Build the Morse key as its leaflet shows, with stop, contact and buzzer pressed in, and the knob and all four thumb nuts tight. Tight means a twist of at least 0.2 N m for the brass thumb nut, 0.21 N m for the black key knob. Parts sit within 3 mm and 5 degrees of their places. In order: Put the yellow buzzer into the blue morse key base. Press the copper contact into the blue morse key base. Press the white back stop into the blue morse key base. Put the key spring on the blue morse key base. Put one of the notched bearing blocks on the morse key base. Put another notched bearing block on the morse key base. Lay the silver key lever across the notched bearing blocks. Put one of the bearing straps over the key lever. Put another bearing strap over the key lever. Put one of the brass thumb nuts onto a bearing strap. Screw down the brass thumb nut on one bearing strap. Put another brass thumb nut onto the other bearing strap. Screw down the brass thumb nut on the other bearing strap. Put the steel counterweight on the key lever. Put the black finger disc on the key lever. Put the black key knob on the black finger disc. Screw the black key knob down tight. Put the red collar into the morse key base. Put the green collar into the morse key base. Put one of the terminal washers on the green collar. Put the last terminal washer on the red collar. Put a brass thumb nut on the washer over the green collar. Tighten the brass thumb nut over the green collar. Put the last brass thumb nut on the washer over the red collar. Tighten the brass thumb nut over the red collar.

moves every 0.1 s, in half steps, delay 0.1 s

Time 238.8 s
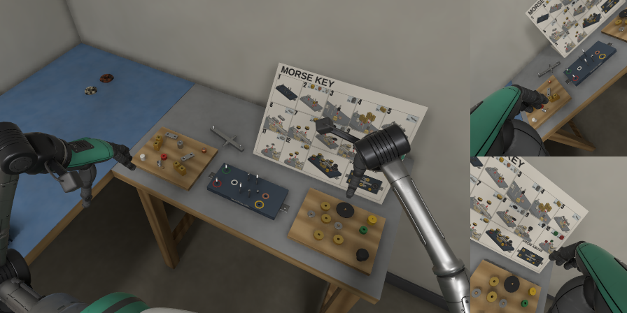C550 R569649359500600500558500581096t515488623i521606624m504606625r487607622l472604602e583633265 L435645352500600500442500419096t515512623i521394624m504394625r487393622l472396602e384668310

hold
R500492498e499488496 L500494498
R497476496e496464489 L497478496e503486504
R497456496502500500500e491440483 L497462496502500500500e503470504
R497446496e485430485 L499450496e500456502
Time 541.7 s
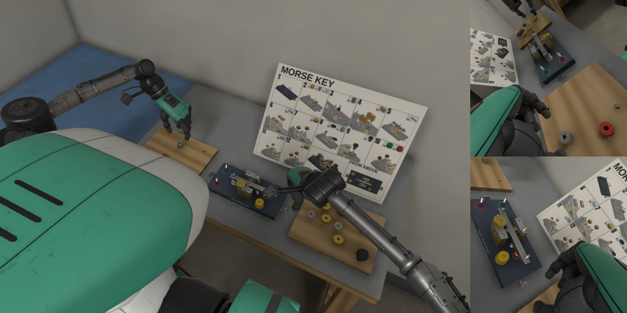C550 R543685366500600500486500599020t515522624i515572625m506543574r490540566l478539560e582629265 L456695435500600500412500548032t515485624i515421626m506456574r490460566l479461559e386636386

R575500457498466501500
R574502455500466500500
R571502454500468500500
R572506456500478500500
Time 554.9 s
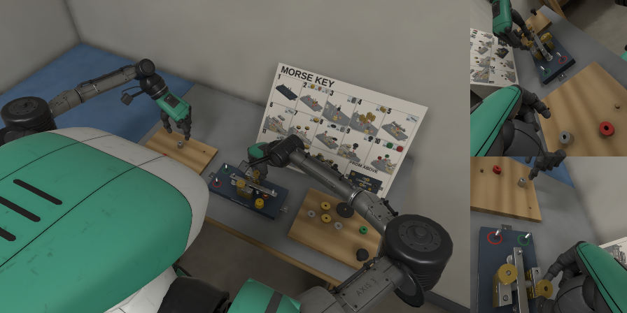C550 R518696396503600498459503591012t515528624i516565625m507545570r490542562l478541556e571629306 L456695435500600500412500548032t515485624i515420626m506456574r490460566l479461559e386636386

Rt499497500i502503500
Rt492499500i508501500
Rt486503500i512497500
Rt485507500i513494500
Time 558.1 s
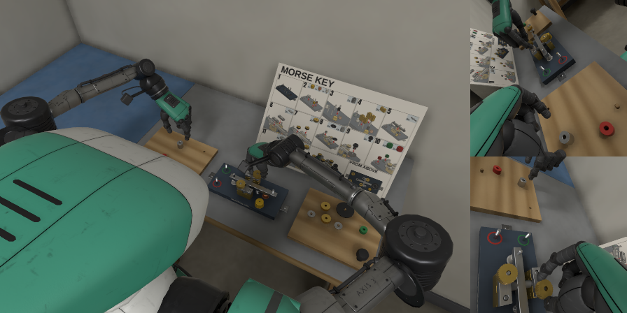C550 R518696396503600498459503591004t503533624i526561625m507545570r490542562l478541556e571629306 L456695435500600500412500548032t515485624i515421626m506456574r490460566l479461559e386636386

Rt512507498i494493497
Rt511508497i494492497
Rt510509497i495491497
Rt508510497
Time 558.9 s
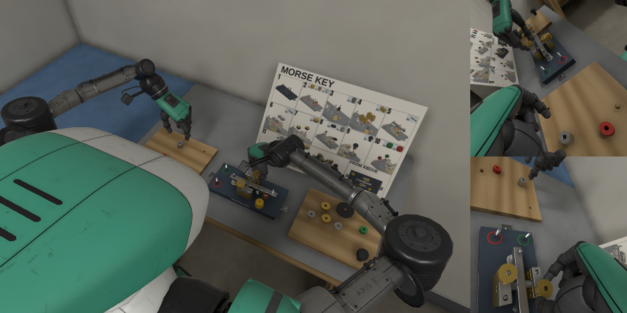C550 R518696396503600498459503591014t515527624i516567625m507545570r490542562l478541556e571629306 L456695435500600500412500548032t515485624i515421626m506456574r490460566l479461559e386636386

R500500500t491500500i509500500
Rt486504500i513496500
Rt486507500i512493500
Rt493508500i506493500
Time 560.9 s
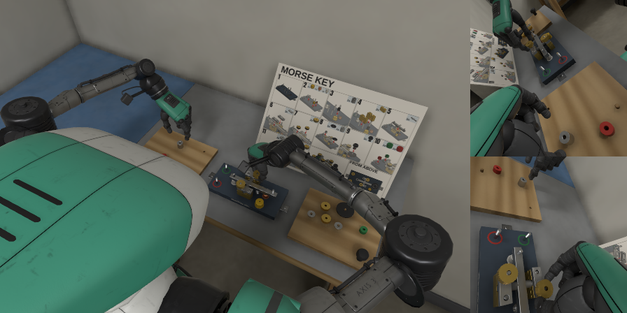C550 R518696396503600498459503591015t515526624i515568625m507545570r490542562l478541556e571629306 L456695435500600500412500548032t515485624i515421626m506456574r490460566l479461559e386636386

Rt488503500i513498500
Rt486506500i514494500
Rt490508499i509493499
Rt498508499i502492499
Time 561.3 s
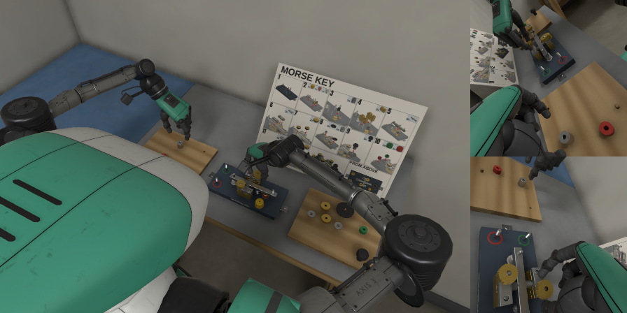C550 R518696396503600498459503591009t501530624i531564625m507545570r490542562l478541556e571629306 L456695435500600500412500548032t515485624i515420626m506456574r490460566l479461559e386636386

Rt505510499i496491498
Rt508510499i494490498
Rt508507500i495493499
Rt509506499i496494498
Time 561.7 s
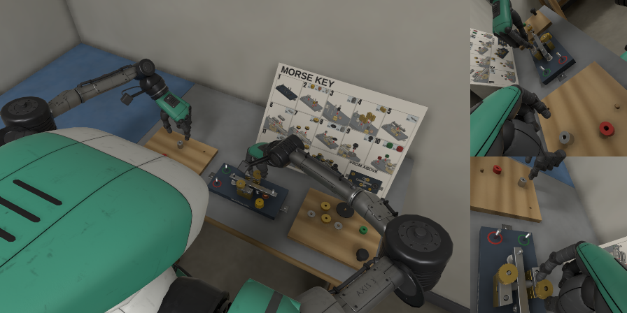C550 R518696396503600498459503591002t502534624i528559625m507545570r490542562l478541556e571629306 L456695435500600500412500548032t515485624i515421626m506456574r490460566l479461559e386636386

Rt509506499i495494498
Rt510506498i495494497
Rt511507498i494494497
Rt512508498i494494497
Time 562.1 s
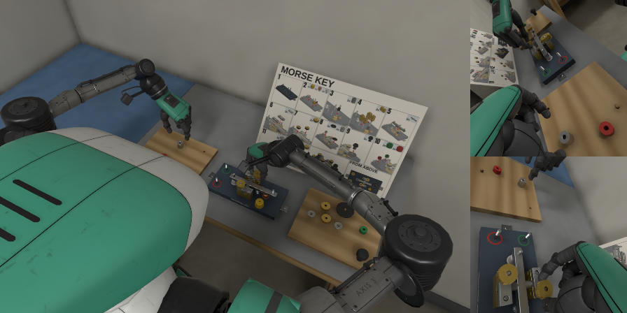C550 R518696396503600498459503591007t506531624i524562625m507545570r490542562l478541556e571629306 L456695435500600500412500548032t515485624i515421626m506456574r490460566l479461559e386636386

Rt511509497i494493497
Rt510510497i495492497
Rt509511497
Rt504499500i498501500
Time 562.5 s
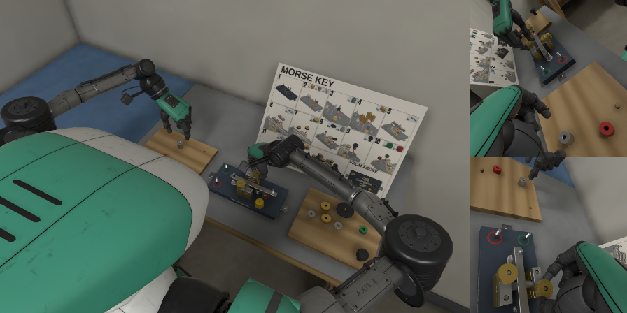C550 R518697396503600498459503591010t515529624i516565625m507545570r490542562l478541556e571629306 L456695435500600500412500548032t515485624i515420626m506456574r490460566l479461559e386636386

Rt501496499i499504500
Ri500504500
Rt496498500i504503500
Rt490501500i510499500
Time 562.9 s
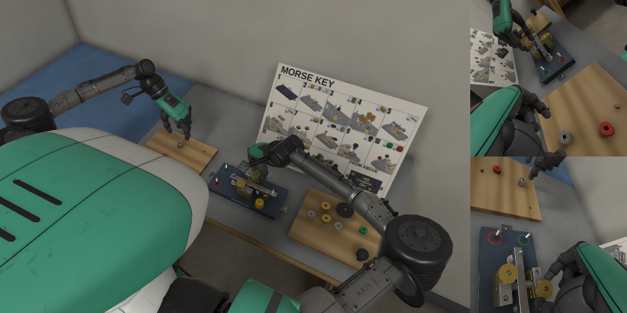C550 R518696396503600498459503591016t515526624i516569625m507545570r490542562l478541556e571629306 L456695435500600500412500548032t515485624i515421626m506456574r490460566l479461559e386636386

Rt486505500i514495500
Rt487507500i512493500
Rt495508500i505493499
Rt503509500i498491499
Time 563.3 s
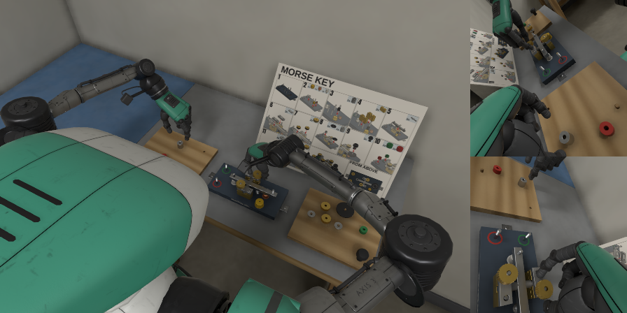C550 R518696396503600498459503591006t500532624i531562625m507545570r490542562l478541556e571629306 L456695435500600500412500548032t515485624i515421626m506456574r490460566l479461559e386636386

Rt508510499i494490498
Rt509507499
Ri495494498
Rt508506499
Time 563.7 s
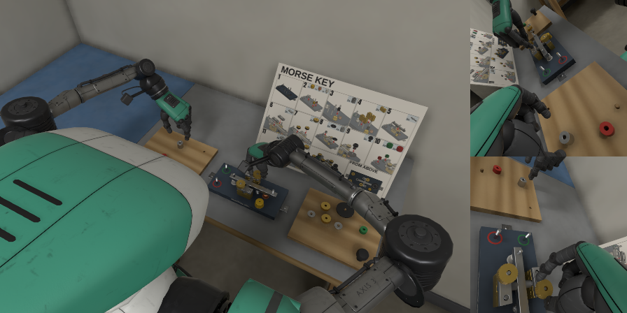C550 R518696396503600498459503591003t503534624i528559625m507545570r490542562l478541556e571629306 L456695435500600500412500548032t515485624i515421626m506456574r490460566l479461559e386636386

Rt509506498i494494497
Rt510506498i494494497
Rt512507498i494494497
Rt511508498i494493497
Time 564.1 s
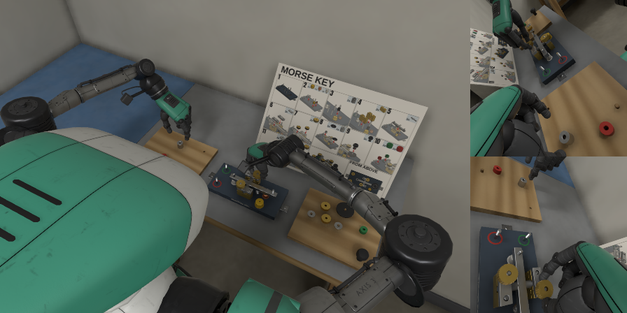C550 R518697396503600498459503591008t507530624i522563625m507545570r490542562l478541556e571629306 L456695435500600500412500548032t515485624i515421626m506456574r490460566l479461559e386636386

Rt511510497i495492497
Ri496491497
Rt504500500i497500500
Rt502498500i499503500
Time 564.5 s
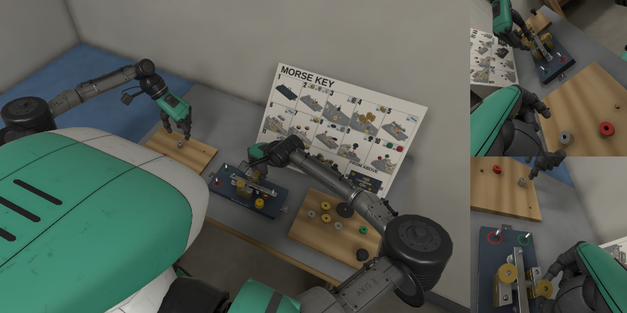C550 R518697397503600498459503591011t515529624i515565625m507545570r490542562l478541556e571629306 L456695435500600500412500548032t515485624i515421626m506456574r490460566l479461559e386636386

Rt501496500i500504500
Rt498497500i502503500
Rt492499500i507501500
Rt487504500i513497500
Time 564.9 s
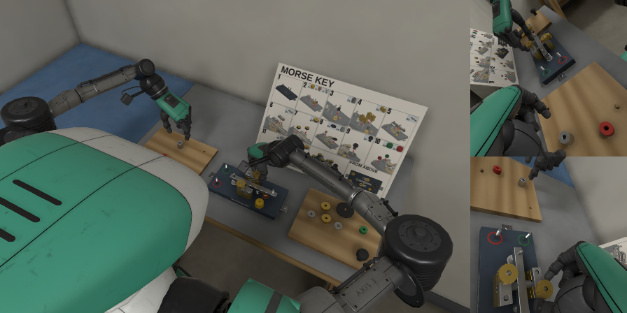C550 R518696396503600498459503591016t513525624i518569625m507545570r490542562l478541556e571629306 L456695435500600500412500548032t515485624i515421626m506456574r490460566l479461559e386636386

Rt486507500i513494500
Rt492508499i508493499
Rt500509499i501492499
Rt506510499i496490498
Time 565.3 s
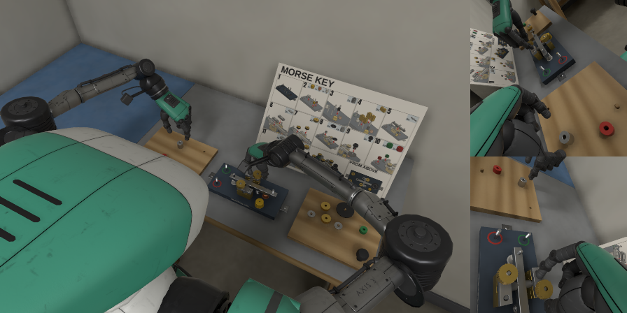C550 R518696396503600498459503591004t500533624i530561624m507545570r490542562l478541556e571629306 L456695435500600500412500548032t515485624i515421626m506456574r490460566l479461559e386636386

Rt508510499i494490498
Rt508506499i495493498
Rt509506499
Rt509506499i495494498
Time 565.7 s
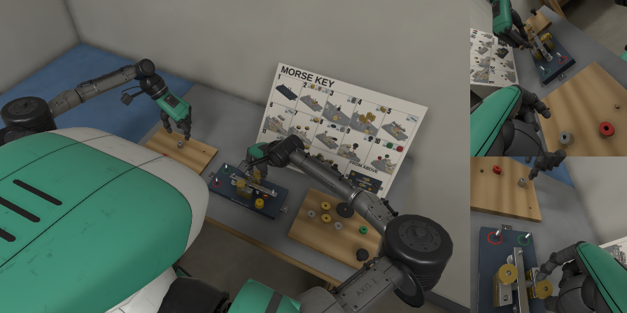C550 R518696396503600498459503591003t503534624i527559625m507545570r490542562l478541556e571629306 L456695435500600500412500548032t515485624i515421626m506456574r490460566l479461559e386636386

Rt510506498i494494497
Rt511507498i493494497
Rt512508498i494494497
Rt511509497i495492497
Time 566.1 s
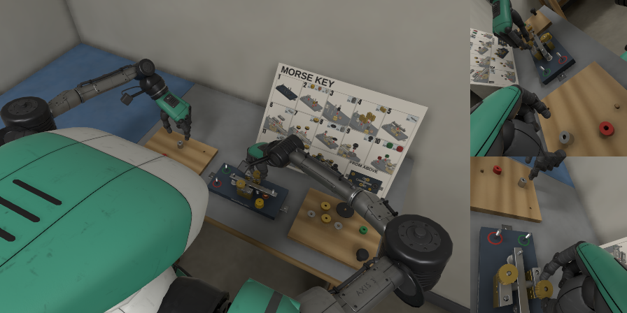C550 R518696396503600498459503591009t508530624i521563625m507545570r490542562l478541556e571629306 L456695435500600500412500548032t515485624i515421626m506456574r490460566l479461559e386636386

Rt510510497i496491497
hold
Rt503499500i498502500
Rt501496500i499505500
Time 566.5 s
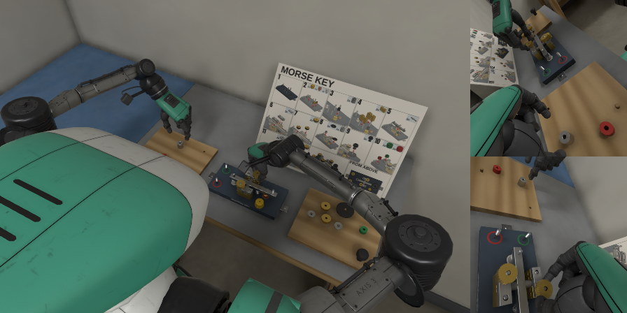C550 R518697397503600498459503591011t515529624i515565625m507545570r490542562l478541556e571629306 L456695435500600500412500548032t515485624i515421626m506456574r490460566l479461559e386636386

Rt500496500i501504500
Rt495498500i505502500
Rt489502500i511498500
Rt485506500i513495500
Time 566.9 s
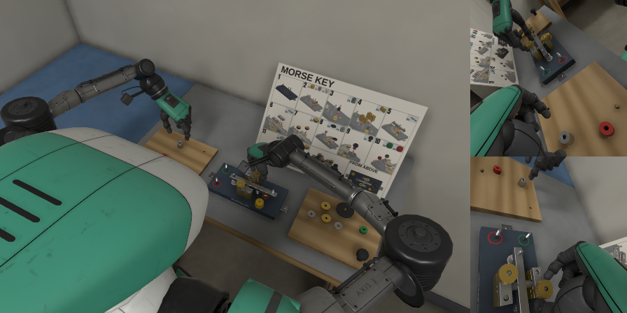C550 R518696396503600498459503591016t510525624i521568625m507545570r490542562l478541556e571629306 L456695435500600500412500548032t515485624i515420626m506456574r490460566l479461559e386636386

Rt489508500i510493500
Rt497508499i504493499
Rt504510499i498491498
Rt508510499i495490498
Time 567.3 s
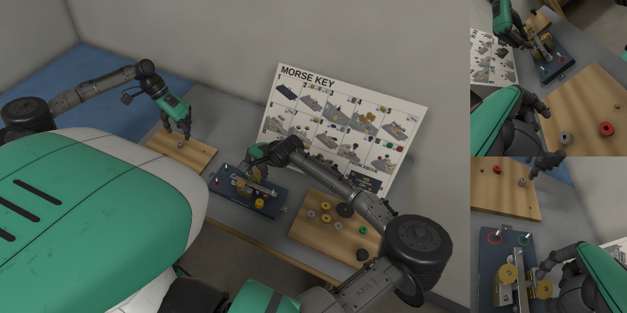C550 R518696396503600498459503591003t501534624i530559624m507545570r490542562l478541556e571629306 L456695435500600500412500548032t515485624i515421626m506456574r490460566l479461559e386636386

Rt509507499i495493498
hold
Rt509506499i495494498
Rt510506499i495494498
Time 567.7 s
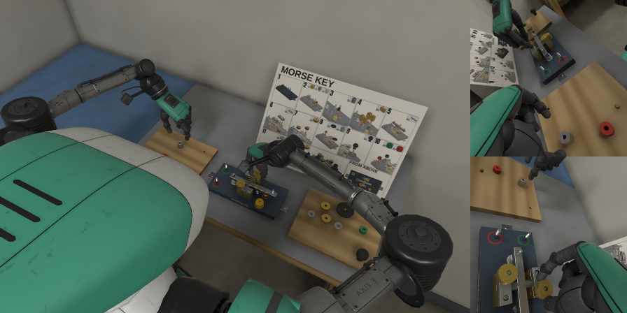C550 R518696396503600498459503591003t503534624i527560625m507545570r490542562l478541556e571629306 L456695435500600500412500548032t515485624i515421626m506456574r490460566l479461559e386636386

Rt511506498i494494497
Rt511507497i493494497
Rt511508497
Rt510510497i495492497
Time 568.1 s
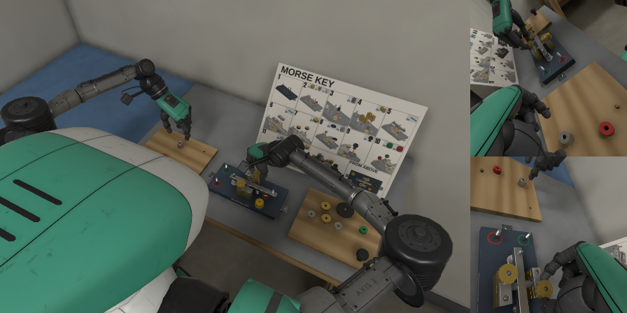C550 R518697397503600498459503591010t510529624i520564625m507545570r490542562l478541556e571629306 L456695435500600500412500548032t515485624i515421626m506456574r490460566l479461559e386636386

Rt509511497
Rt504500500i497501500
Rt502497500i498504500
Rt501496500i499504500
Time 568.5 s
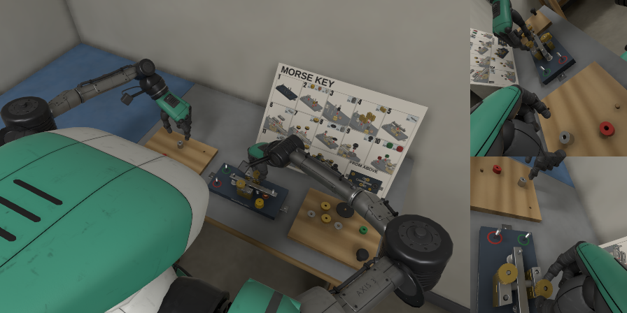C550 R518697396503600498459503591013t515527624i515566625m507545570r490542562l478541556e571629306 L456695435500600500412500548032t515485624i515420626m506456574r490460566l479461559e386636386

Rt498497500i503503500
Rt491500500i509500500
Rt486504500i513496500
Rt486507500i512493500
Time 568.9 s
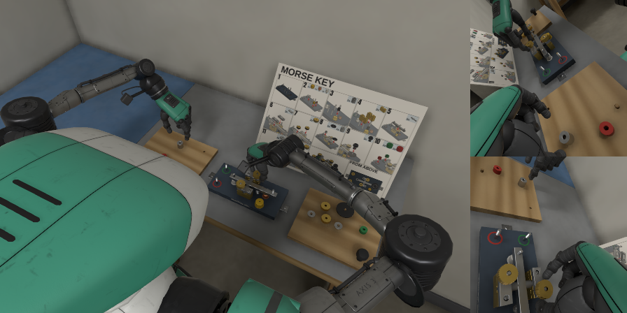C550 R518696396503600498459503591015t507526624i524568625m507545570r490542562l478541556e571629306 L456695435500600500412500548032t515485624i515421626m506456574r490460566l479461559e386636386

Rt493508499i507493499
Rt501509499i499492499
Rt507511499i495490498
Rt508510499i495490498
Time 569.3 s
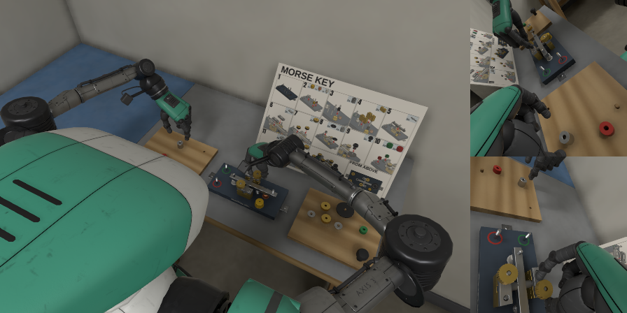C550 R518696396503600498459503591002t501534624i529559625m507545570r490542562l478541556e571629306 L456695435500600500412500548032t515485624i515421626m506456574r490460566l479461559e386636386

Rt509506499i496494498
Rt509506499i495494498
Rt510506499
Rt510506498i494494497
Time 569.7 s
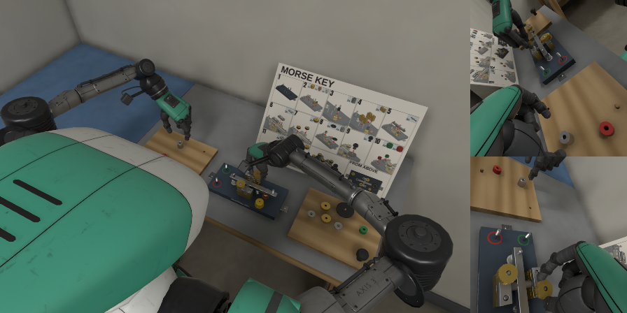C550 R518696396503600498459503591004t504533624i526560625m507545570r490542562l478541556e571629306 L456695435500600500412500548032t515485624i515421626m506456574r490460566l479461559e386636386

Rt511507498i494494497
Rt512508497i494493497
Rt511509497i495492497
Rt510510497i496491497
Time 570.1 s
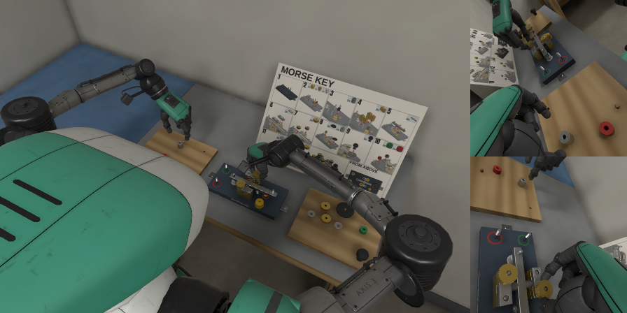C550 R518696397503600498459503591010t511529624i519564625m507545570r490542562l478541556e571629306 L456695435500600500412500548032t515485624i515421626m506456574r490460566l479461559e386636386

hold
Rt503499500i498502500
Rt502496500i499505500
Rt499497500i501504500
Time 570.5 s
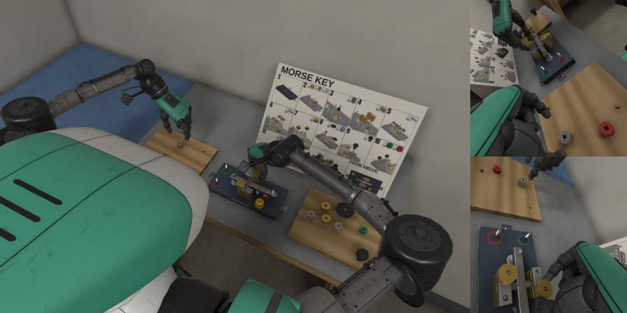C550 R518696396503600498459503591014t516527624i515567625m507545570r490542562l478541556e571629306 L456695435500600500412500548032t515485624i515421626m506456574r490460566l479461559e386636386

Rt493499500i506502500
Rt488503500i512498500
Rt486506500i514494500
Rt490507500i509493500
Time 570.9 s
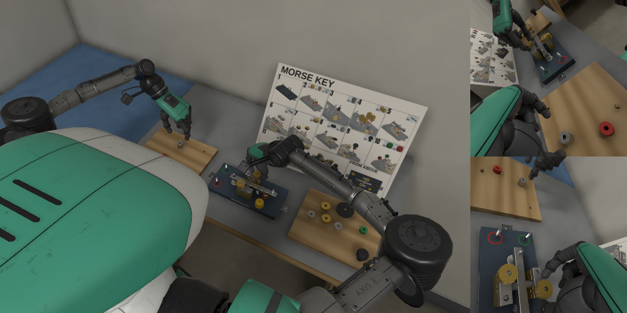C550 R518696396503600498459503591012t504528624i528566625m507545570r490542562l478541556e571629306 L456695435500600500412500548032t515485624i515421626m506456574r490460566l479461559e386636386

Rt498508499i502492499
Rt505510499i496490498
Rt508510498i494490497
Rt508506499i495493498
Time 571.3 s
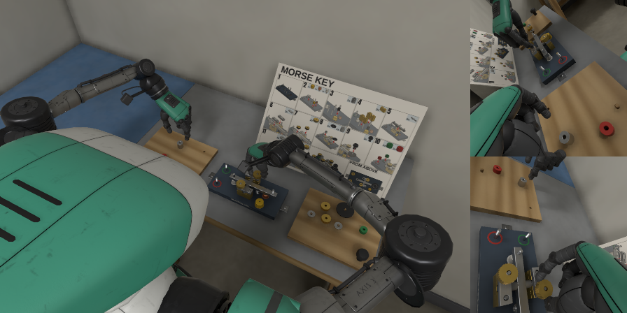C550 R518696396503600498459503591001t502535624i529558625m507545570r490542562l478541556e571629306 L456695435500600500412500548032t515485624i515421626m506456574r490460566l479461559e386636386

Rt509506499i496494498
Rt509506499i495494498
Rt510506499i495495498
Rt511507498i494494497
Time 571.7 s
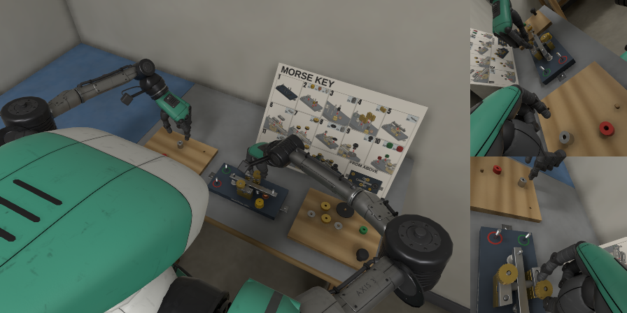C550 R518696396503600498459503591005t505532624i525561625m507545570r490542562l478541556e571629306 L456695435500600500412500548032t515485624i515420626m506456574r490460566l479461559e386636386

Rt511508498i494494497
Rt511509497i494493497
Rt510510497i495492497
hold
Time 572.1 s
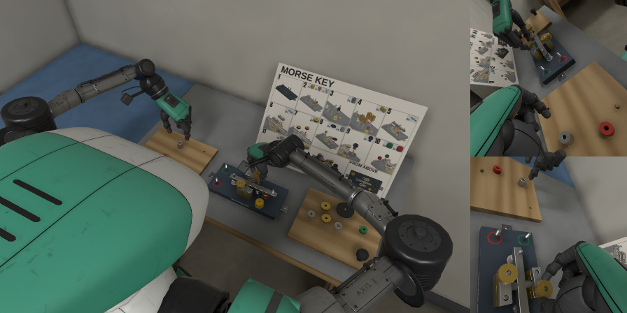C550 R518697396503600498459503591010t513529624i517564625m507545570r490542562l478541556e571629306 L456695435500600500412500548032t515485624i515421626m506456574r490460566l479461559e386636386

Rt504499499i498501500
Rt502496499i499504500
Ri500504500
Rt496498500i504503500
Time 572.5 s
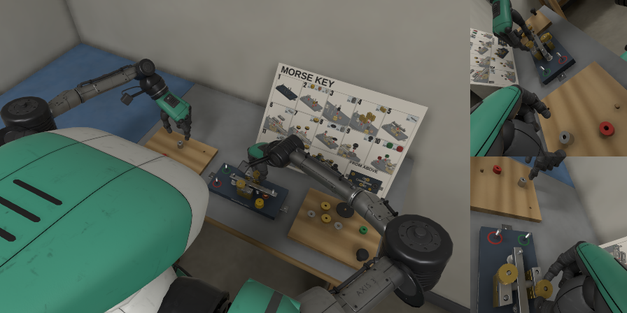C550 R518696396503600498459503591015t516526623i515568625m507545570r490542562l478541556e571629306 L456695435500600500412500548032t515485624i515421626m506456574r490460566l479461559e386636386

Rt490501500i510500500
Rt485505500i513495500
Rt487507500i512493500
Rt494508500i505493499
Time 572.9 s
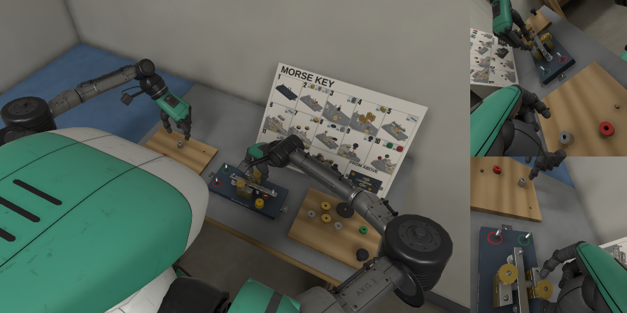C550 R518696396503600498459503591010t501529624i529565625m507545570r490542562l478541556e571629306 L456695435500600500412500548032t515485624i515421626m506456574r490460566l479461559e386636386

Rt503509500i498491499
Rt508511499i494490498
Rt509507500
Ri496494498
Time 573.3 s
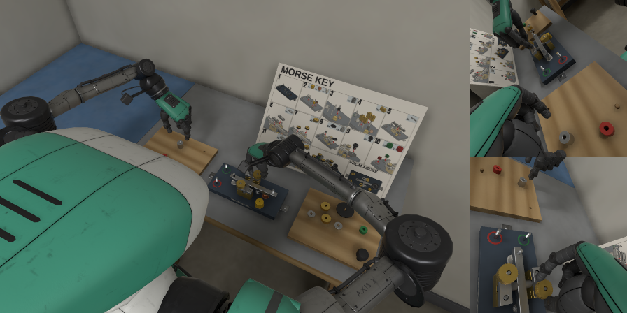C550 R518696396503600498459503591002t502535624i528559625m507545570r490542562l478541556e571629306 L456695435500600500412500548032t515485624i515420626m506456574r490460566l479461559e386636386

Rt509506499i496494498
Rt510506498i495494497
Rt511506498i494494497
Rt511507498i494494497
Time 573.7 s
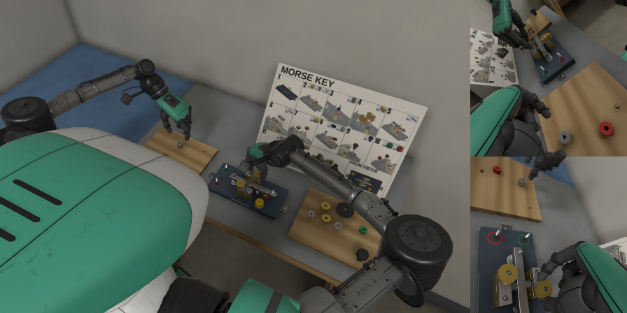C550 R518696397503600498459503591006t506532624i525561625m507545570r490542562l478541556e571629306 L456695435500600500412500548032t515485624i515421626m506456574r490460566l479461559e386636386

Rt511508497i494493497
Rt510509497i495492497
Rt509510497i496491497
Rt504500500i496501500
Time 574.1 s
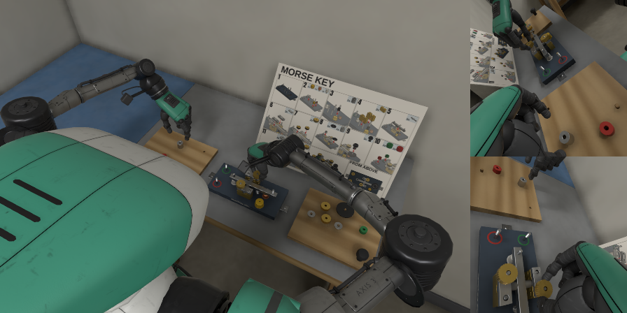C550 R518697397503600498459503591010t514529624i517564625m507545570r490542562l478541556e571629306 L456695435500600500412500548032t515485624i515421626m506456574r490460566l479461559e386636386

Rt502498500i498503500
Rt501496500i499505500
Rt499497500i502503500
R500500500t493499500i508501500
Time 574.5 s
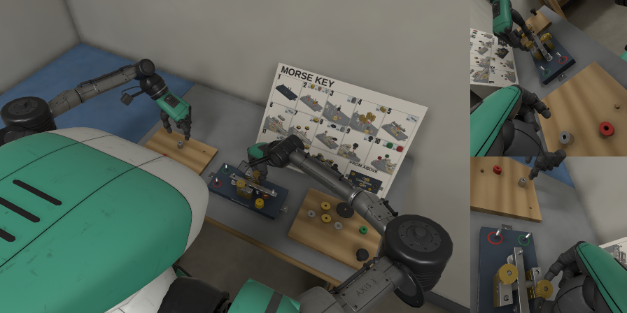C550 R518696396503600498459503591016t515526624i515569625m507545570r490542562l478541556e571629306 L456695435500600500412500548032t515485624i515420626m506456574r490460566l479461559e386636386

Rt487503500i513497500
Rt486507500i514494500
Rt492508500i508493500
Rt499509499i500492499
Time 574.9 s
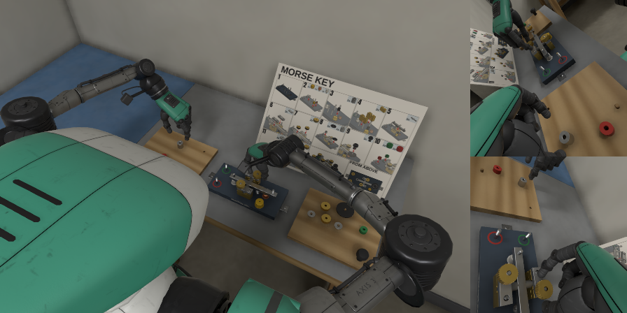C550 R518697396503600498459503591008t500531625i531563625m507545570r490542562l478541556e571629306 L456695435500600500412500548032t515485624i515421626m506456574r490460566l479461559e386636386

Rt506510499i495490498
Rt508510498i494490497
Rt509506499i496493498
Rt509506499i496494498
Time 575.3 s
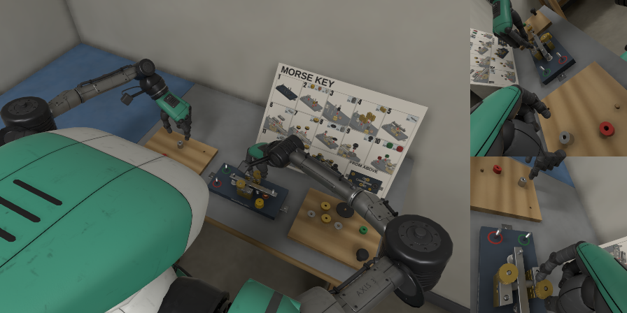C550 R518697396503600498459503591002t502535624i528559625m507545570r490542562l478541556e571629306 L456695435500600500412500548032t515485624i515421626m506456574r490460566l479461559e386636386

Rt510506499i495494498
Rt510506498i494494497
Rt511507498i494494497
Rt511508497i494493497
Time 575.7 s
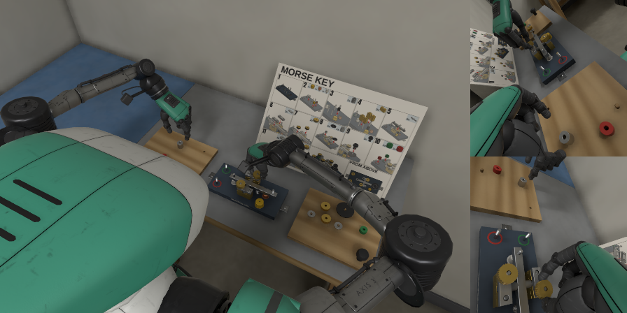C550 R518697397503600498459503591007t507531624i523562625m507545570r490542562l478541556e571629306 L456695435500600500412500548032t515485624i515420626m506456574r490460566l479461559e386636386

Rt510509497i494493497
Rt509510497i495492497
hold
Rt503499500i498502500
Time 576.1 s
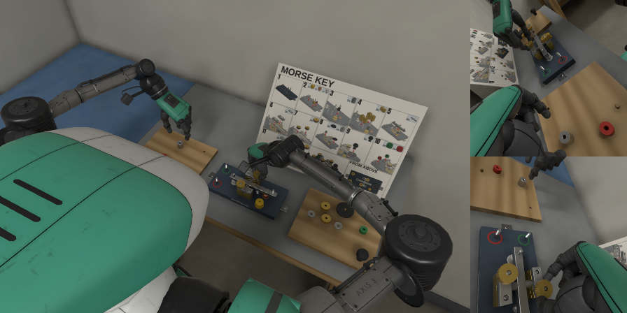C550 R518697397503600498459503591010t515529624i516564625m507545570r490542562l478541556e571629306 L456695435500600500412500548032t515485624i515421626m506456574r490460566l479461559e386636386

Rt501496500i499505500
Rt500496500i500505500
Rt495498500i505502500
Rt489502500i511498500
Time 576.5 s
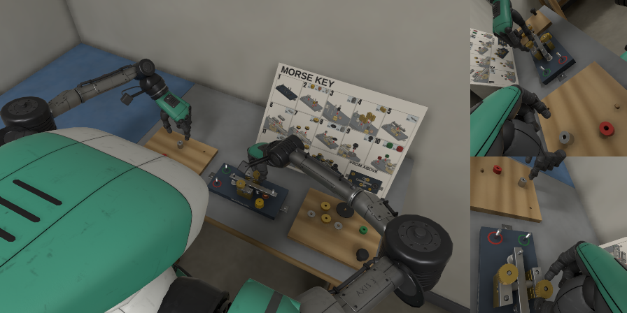C550 R518697396503600498459503591016t514525624i517569625m507545570r490542562l478541556e571629306 L456695435500600500412500548032t515485624i515421626m506456574r490460566l479461559e386636386

Rt485506500i514494500
Rt489507500i511493500
Rt497508499i504493499
Rt504509499i497491499
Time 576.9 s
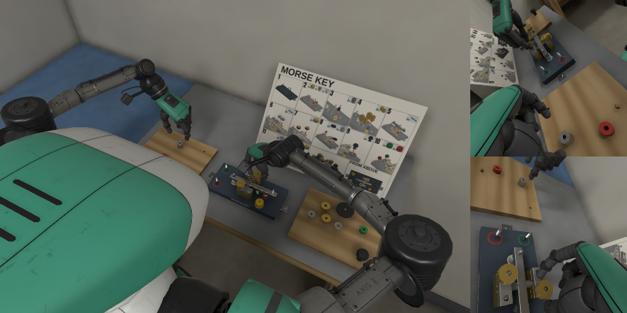C550 R518697396503600498459503591006t500532624i531562625m507545570r490542562l478541556e571629306 L456695435500600500412500548032t515485624i515420626m506456574r490460566l479461559e386636386

Rt508510499i494490498
Rt509507500
Ri496494498
Rt509506499i495494498
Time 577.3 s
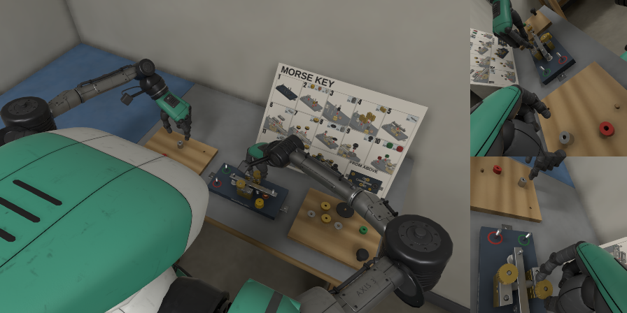C550 R518696396503600498459503591003t503534624i528559625m507545570r490542562l478541556e571629306 L456695435500600500412500548032t515485624i515420626m506456574r490460566l479461559e386636386

Rt510507498i495494497
Rt511507498i494494497
Rt511508497i494494497
Rt511509497i494493497
